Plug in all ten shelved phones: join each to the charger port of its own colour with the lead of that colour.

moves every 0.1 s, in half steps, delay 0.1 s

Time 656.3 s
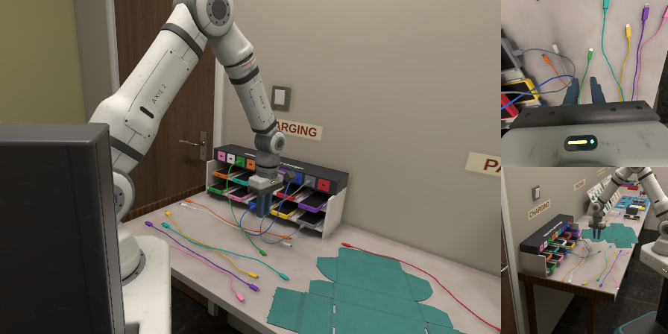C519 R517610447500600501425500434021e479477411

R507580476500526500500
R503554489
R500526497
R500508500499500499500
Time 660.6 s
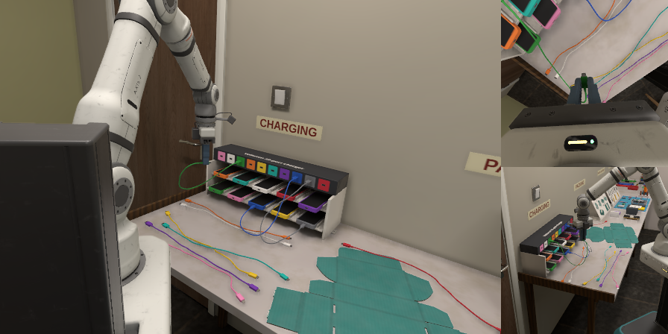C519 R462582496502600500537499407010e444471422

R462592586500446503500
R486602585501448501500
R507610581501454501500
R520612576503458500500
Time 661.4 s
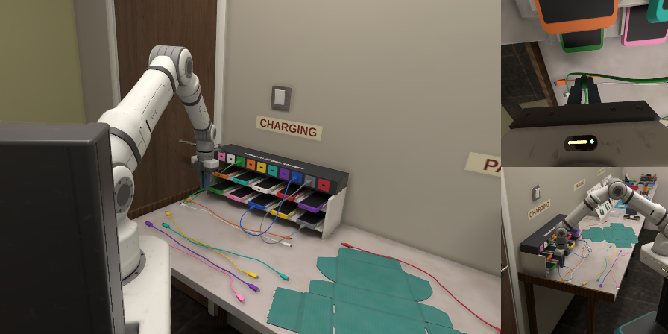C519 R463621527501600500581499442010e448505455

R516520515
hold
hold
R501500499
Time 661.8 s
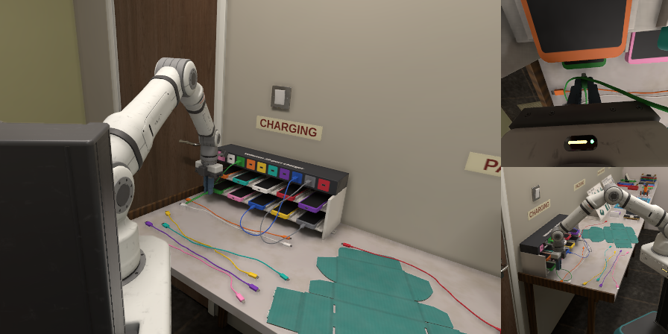C519 R464623529501600500581500442010e449508457

hold
hold
hold
hold
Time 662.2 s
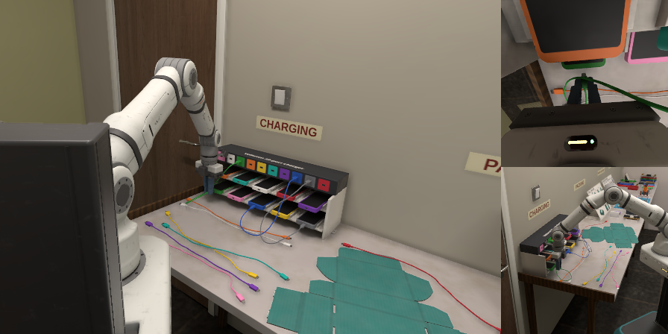C519 R465623529501600500581500441010e449508457

R504500504
R509502508
R510502510
R509500508
R507498510
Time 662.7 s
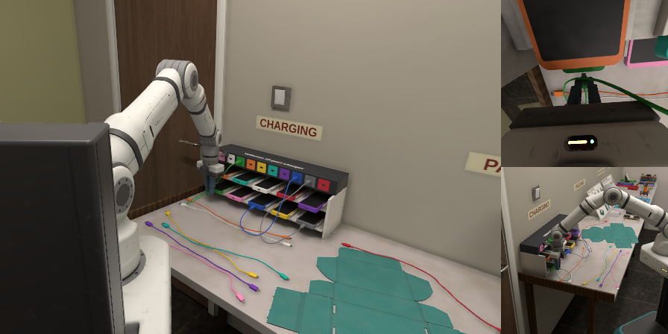C519 R466624531500600500581500441010e450510457

R509500511
R510500513
R511500514
hold
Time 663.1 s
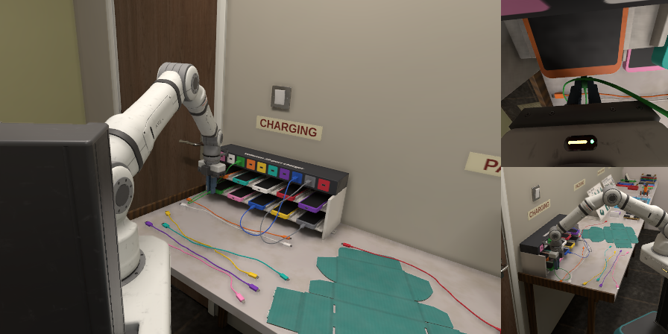C519 R467623532500600499581500441010e451512458

hold
R504500504
R500500500504500499510
hold
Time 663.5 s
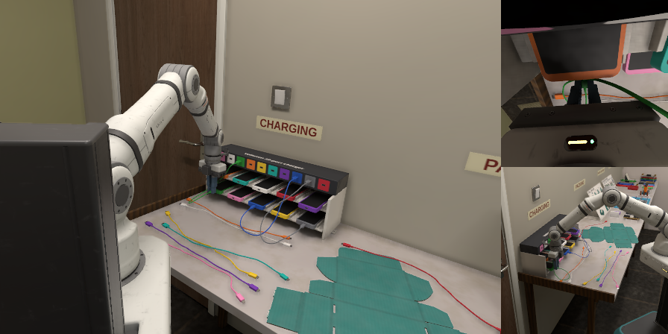C519 R467623532500600500581500442010e451512458

hold
hold
hold
hold
R500480497
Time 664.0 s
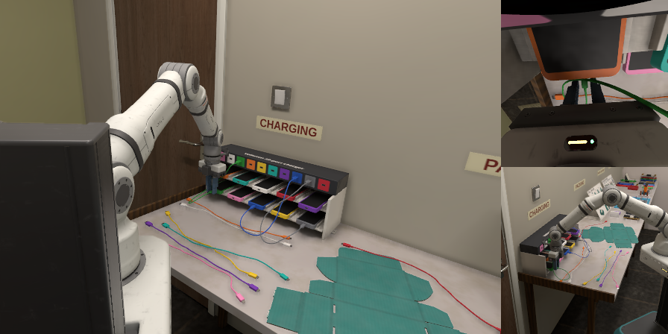C519 R467623532501600501581500442020e451511458

R496462496500494500500
R490450496500468500500
R483454494499440501503
R472474497499422501500
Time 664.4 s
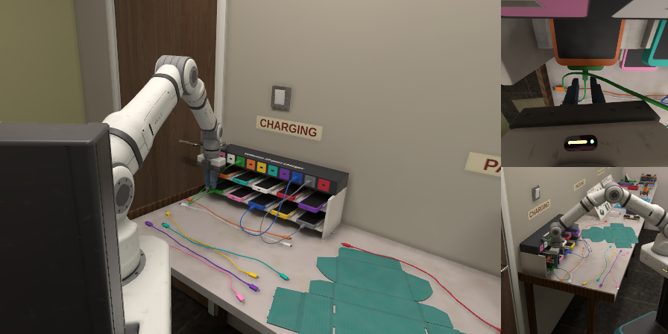C519 R465615532500600501592500461020e449506455

R459496499499416499500
R452506500500414500500
R453504499499414501500
R456502499499414501500
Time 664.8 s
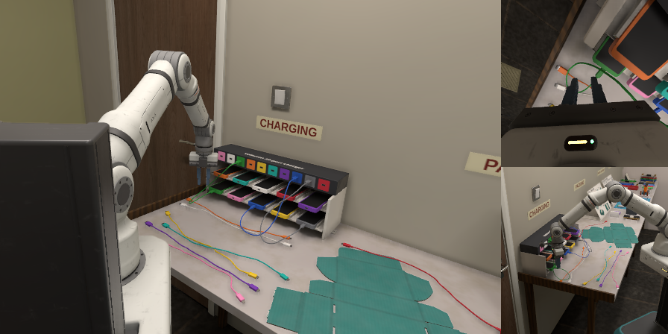C519 R457615531500600500598500521023e445504455

R453502502500416500500
R448508502500416500500
R448518499500422500500
R462530499500448500500
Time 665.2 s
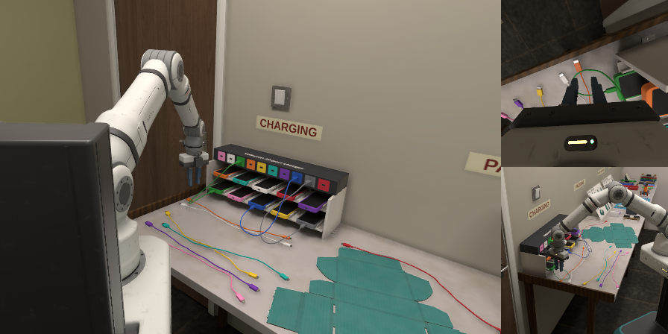C519 R446616531500600500569500572023e439505456

R479534499500476500500
R492522500
hold
R500500500
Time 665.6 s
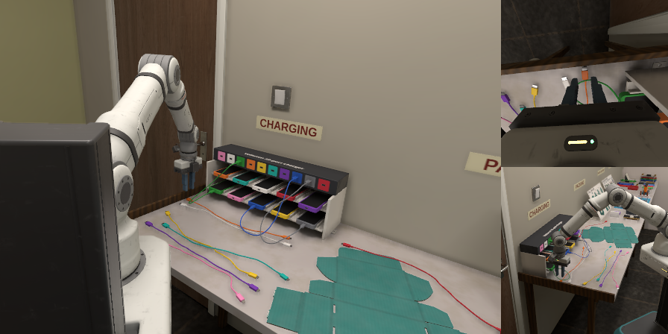C519 R443621532500600500561500579023e438507457

hold
R501502499500500500497
R504512496
R508526494500502500500
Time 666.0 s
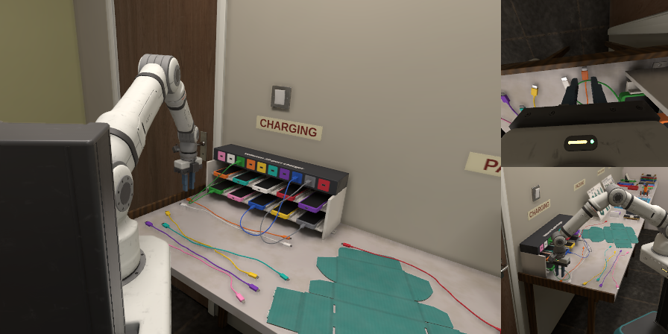C519 R444622531500600500561500579021e438507458

R507540496
R503548497
R501544499
R500532500
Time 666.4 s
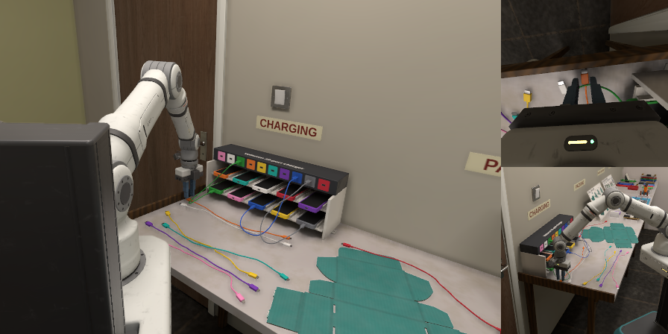C519 R444631531500600500562500579020e439513460

R500520500
R500510500
hold
R500504500500500500479
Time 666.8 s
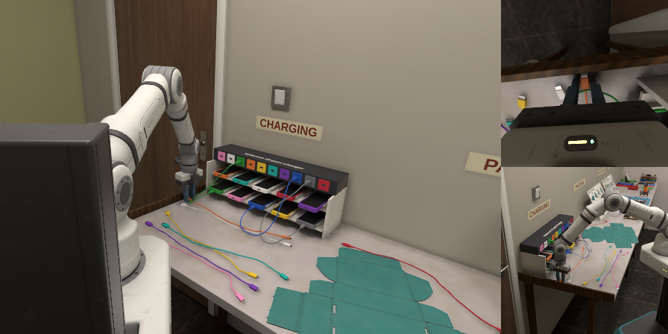C519 R444634531500600500562500579020e439514461

hold
hold
hold
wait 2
R491490489
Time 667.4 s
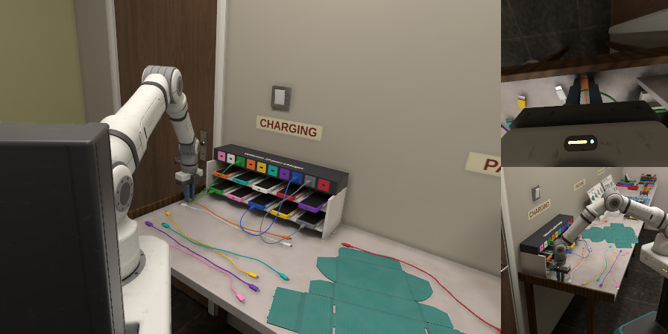C519 R444634531500600500562500579014e439514461

R479476473
R462452456500506500500
R449434444500512500500
R440422435500516500500
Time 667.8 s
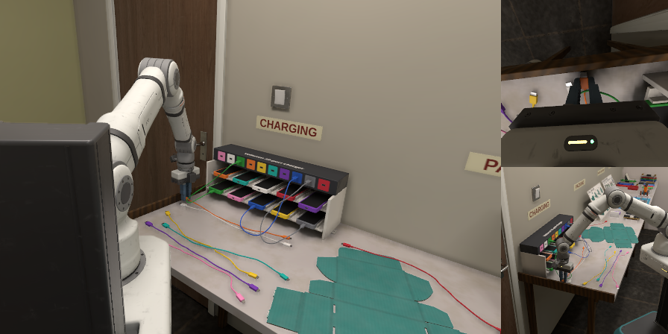C519 R439627524500600501564500577014e435503455

R435418430499520501500
R430416428497522500500
R430416428497524500500
R430416428500526500500
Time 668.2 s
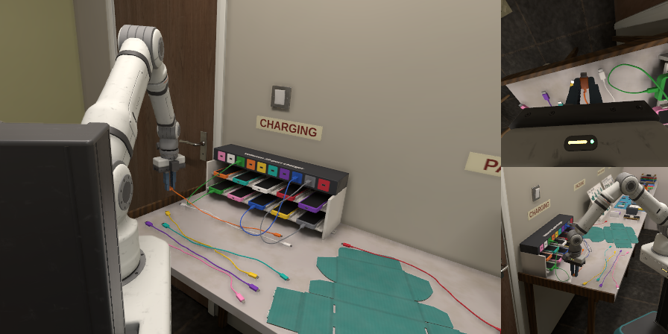C519 R425610510500600500574500567014e427486441

R432416430500530500500
R432414430499530501500
R432414430499532501500
R435412430499532501500
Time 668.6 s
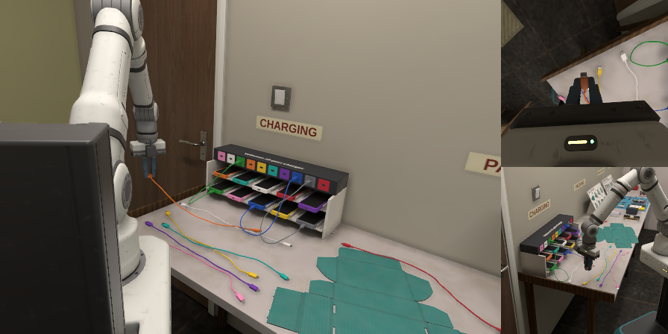C519 R411593495500600501587500550014e422472424

R442410431500532500500
R462414439499530499500
R486420449497528500500
R520434469499526501500
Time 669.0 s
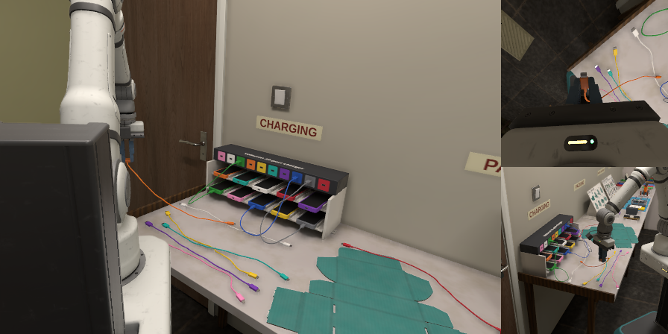C519 R401575481501600501596499529014e422463406

R551448486499526501500
R583472507500528500500
R606494524500530500500
R619510536500532500500
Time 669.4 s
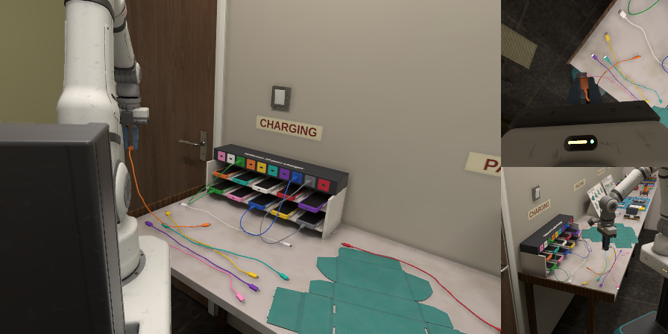C519 R413566480500600501600500510014e428461401

R620516541499534499500
R620522543500534497500
R620524543501534499500
R620526546501532499500
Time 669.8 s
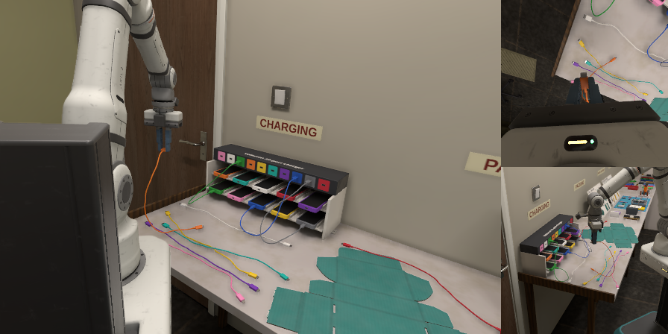C519 R438570488500600500599500486014e435464410

R619528548501532499500
R618532549500530497500
R616532550501528499500
R616534553501526499500
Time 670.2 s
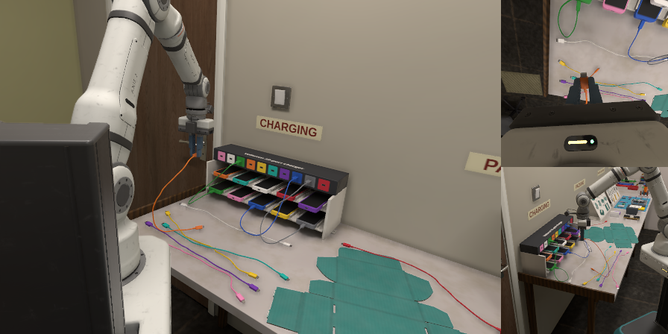C519 R463576497500600500593500464014e445471421

R613536556501526499500
R608540559501524499500
R602542565501520499500
R591542568501516499500
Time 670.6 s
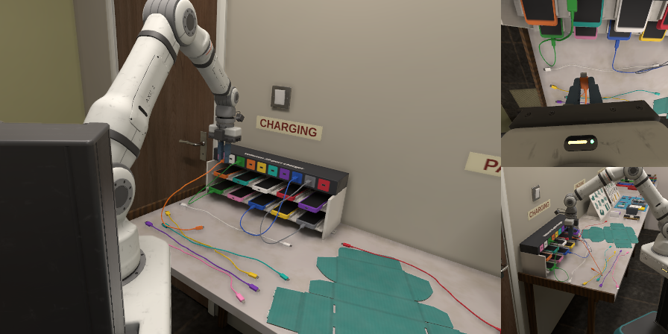C519 R486583509500600501585500448014e458483434

R577538568501512499500
R553526555
R531512539
R516504521
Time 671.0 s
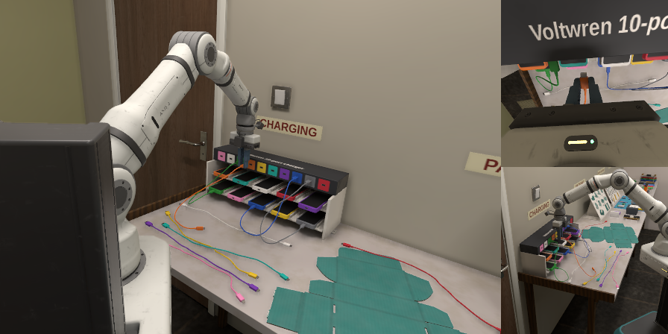C519 R500590521500600501581500442014e465496443

hold
hold
hold
hold
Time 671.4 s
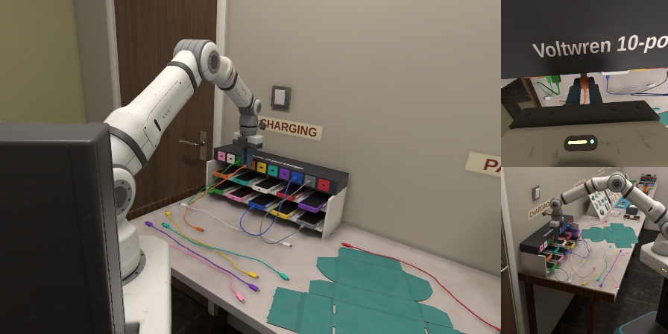C519 R501590523500600501581500442014e465497444

hold
hold
hold
hold
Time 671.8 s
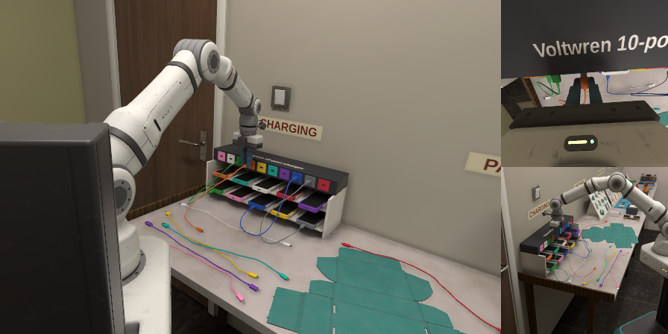C519 R501590523500600501581500442014e465497444

hold
hold
hold
hold
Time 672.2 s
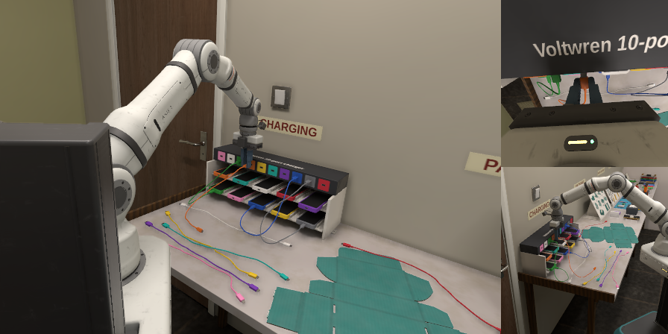C519 R501590523500600501581500442014e465497444

hold
hold
hold
hold
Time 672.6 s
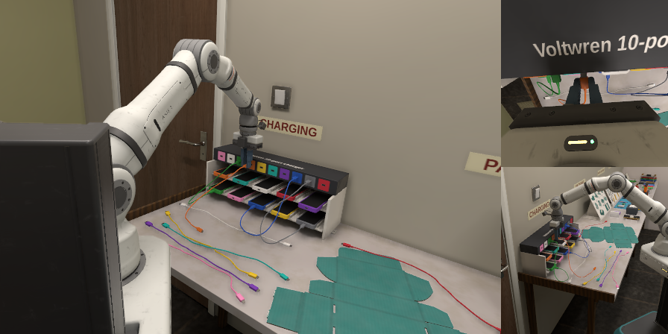C519 R501590523500600501581500442014e465497444

hold
hold
hold
hold
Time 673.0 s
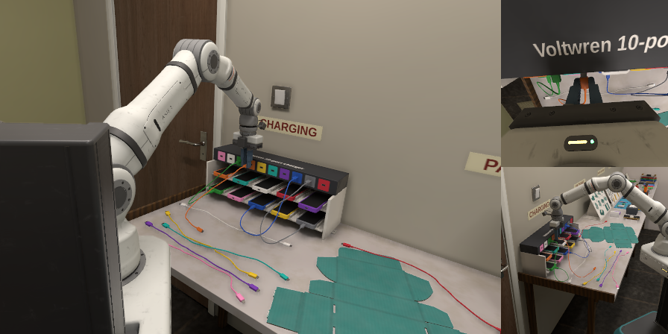C519 R501590523500600501581500442014e465497444

hold
hold
hold
hold
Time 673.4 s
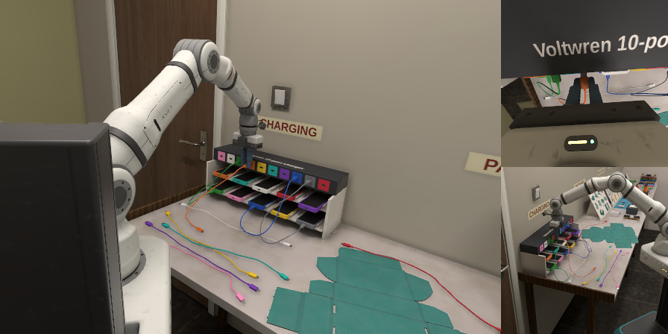C519 R501590523500600501581500442014e465497444

hold
hold
hold
hold
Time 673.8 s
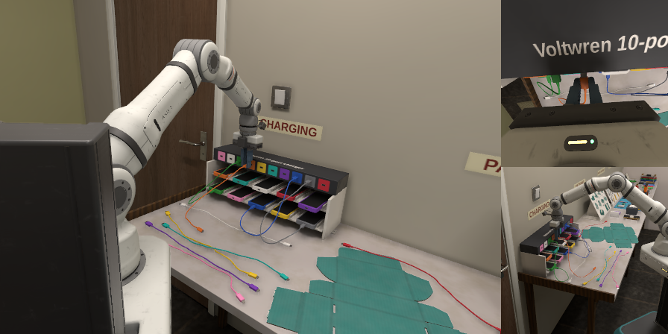C519 R501590523500600501581500442014e465497444

hold
hold
hold
hold
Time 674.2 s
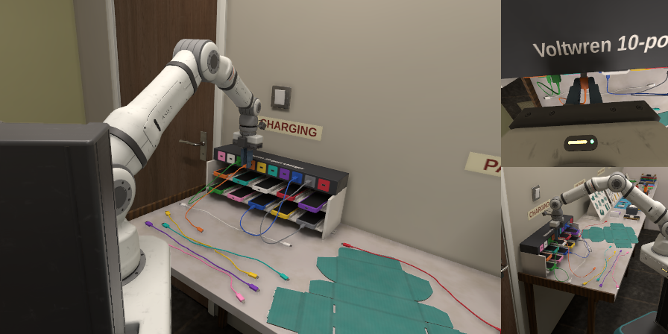C519 R501590523500600501581500442014e465497444

hold
hold
hold
hold
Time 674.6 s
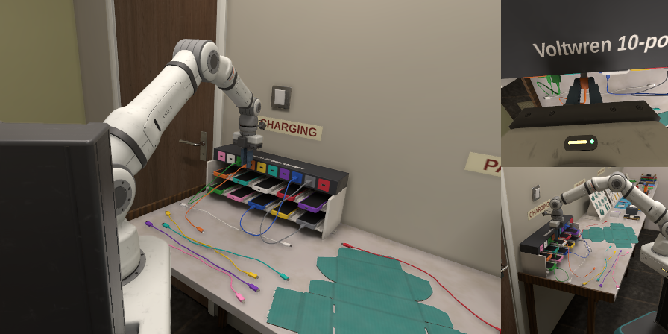C519 R501590523500600501581500442014e465497444

hold
hold
hold
hold
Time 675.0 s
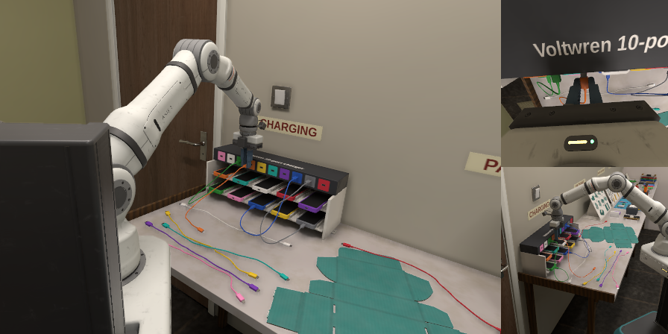C519 R501590523500600501581500442014e465497444

hold
hold
hold
hold
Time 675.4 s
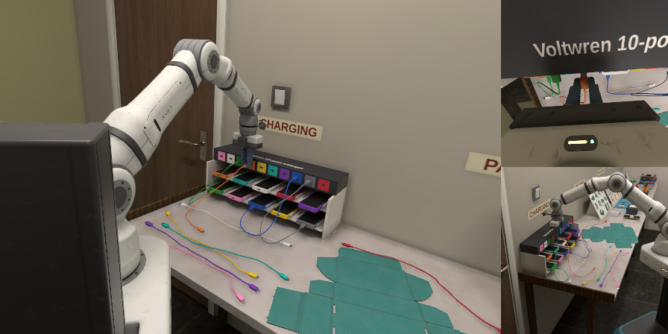C519 R501590523500600501581500442014e465497444

hold
hold
hold
hold
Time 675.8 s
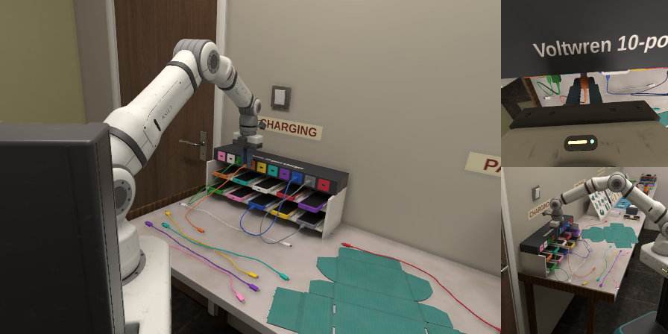C519 R501590523500600501581500442014e465497444

hold
R504498504
R510498507
R510500507
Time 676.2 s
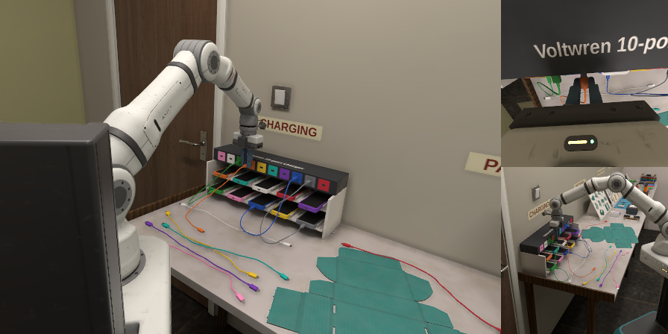C519 R502590524501600501581500442014e466498445

R507502507
R507500510
R510500513
R513500516
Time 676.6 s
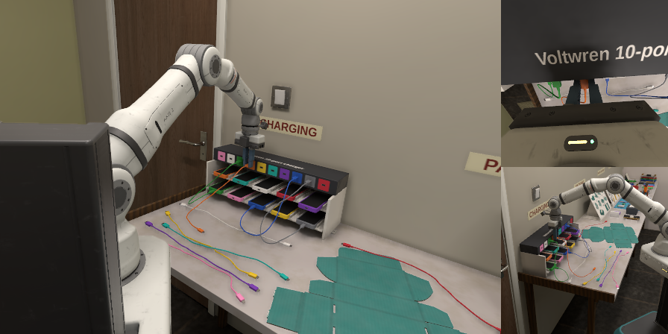C519 R503590525500600500582500442014e467500446

R514500520501502499500
hold
hold
R509500511
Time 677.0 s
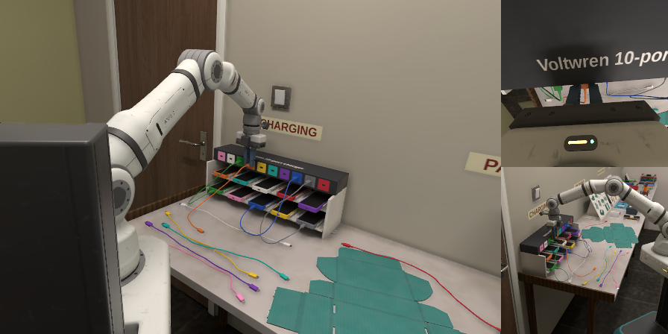C519 R504590526500600499581500441014e468503447

hold
hold
R504500507
R501500501503498497510
R500498500
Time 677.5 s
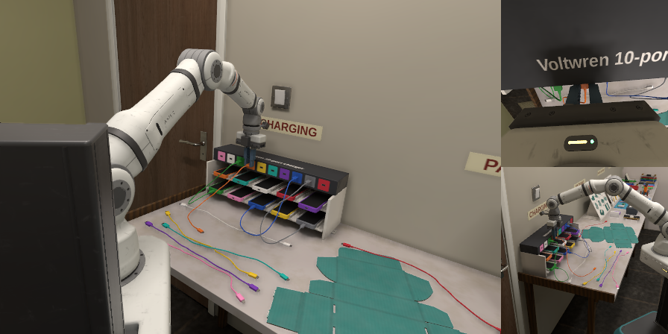C519 R504590526500600500581500442016e467502447

R499498501501500499500
hold
hold
hold
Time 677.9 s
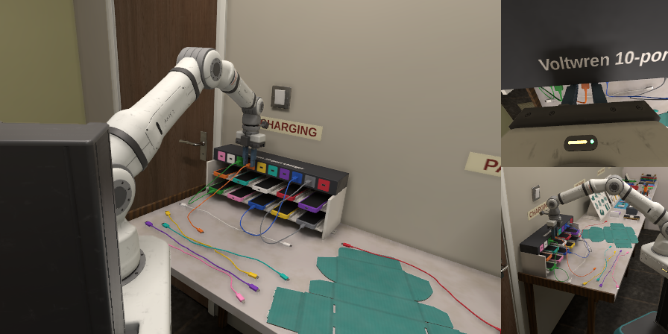C519 R504590527501600501581500441024e467501447

R497484494
R490468484500502500500
R474466461500514500500
R459476437500530500497
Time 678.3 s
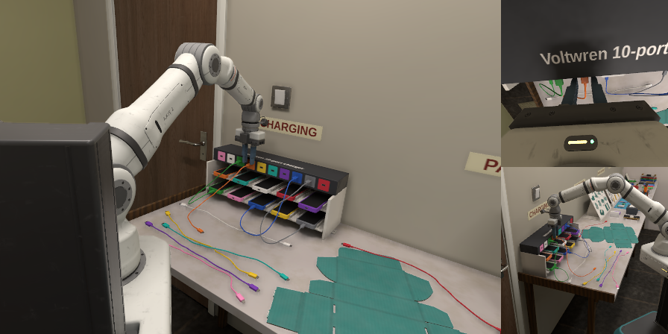C519 R502585523501600501579500438024e465496443

R445494414500550500500
R435510401500564500500
R432522398499574501500
R433526400499580501500
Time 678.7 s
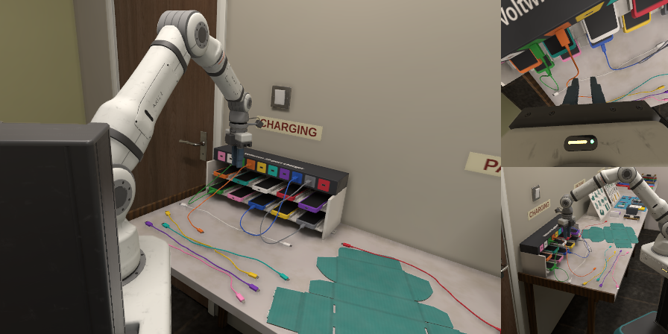C519 R489586504501600501546500411021e457480431

R437534404499584501500
R440540410500584500500
R442550414500584500500
R445560417499582501500
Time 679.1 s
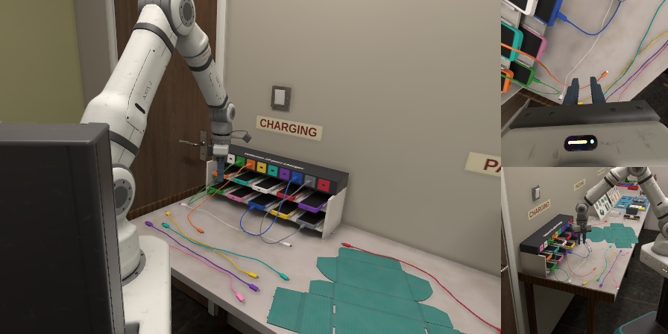C519 R476595485501600500487501401021e452473422

R452578424499580501500
R459592437500574500500
R469600455500562500500
R480594472500546500500
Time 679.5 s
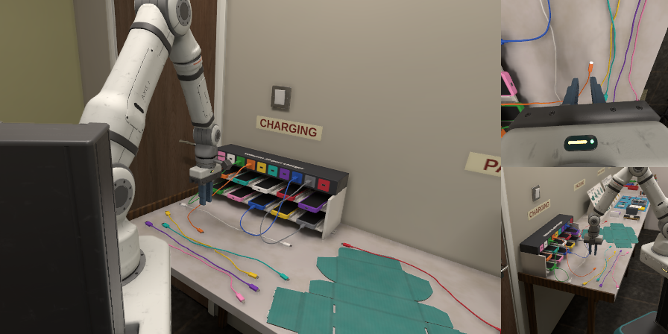C519 R467613472501600500439500421021e451475426

R491574486501528501500
R496552493
R500526497500502500500
hold
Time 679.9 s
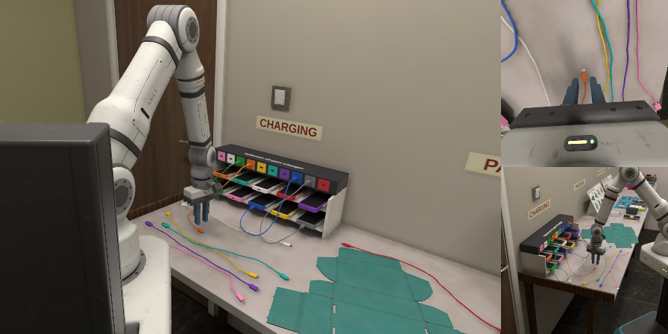C519 R466625470500600500430500429021e454482434

hold
hold
hold
R496508504500500500497
R492516509
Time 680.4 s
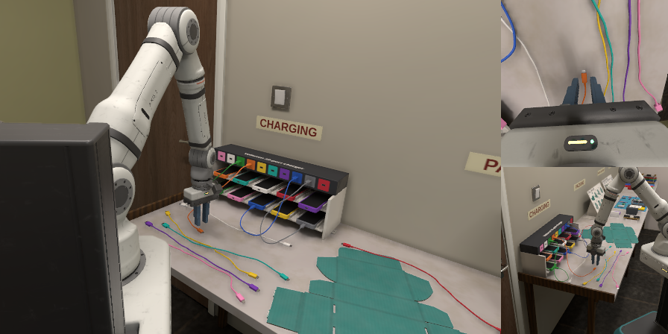C519 R466626470500600500430500429021e454482435

R492528509500502500500
R496534504
R499532499
R500522500
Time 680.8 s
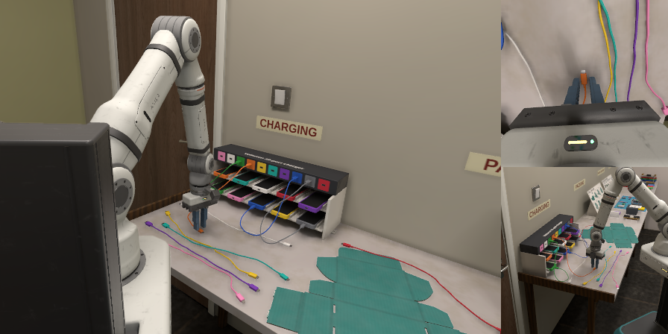C519 R465632471500600500429500429018e454487439

R500514500
R500508500
R500504500
hold
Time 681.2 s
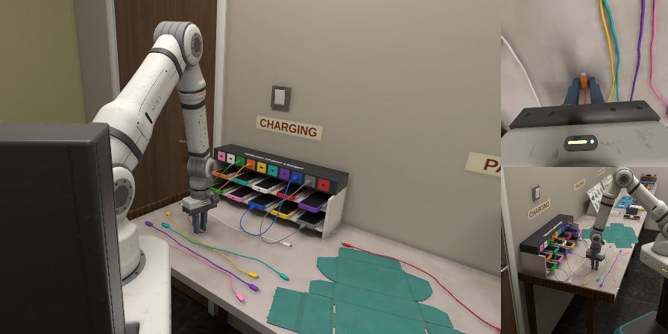C519 R465634471500600500429500429018e455488441

R500502500500500500482
hold
hold
hold
hold
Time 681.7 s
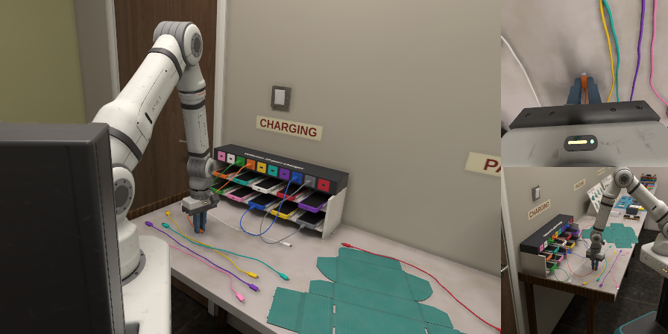C519 R465634471500600500429500429010e455488441

hold
R500484500
R499462504500496500500
R497430514500482500500
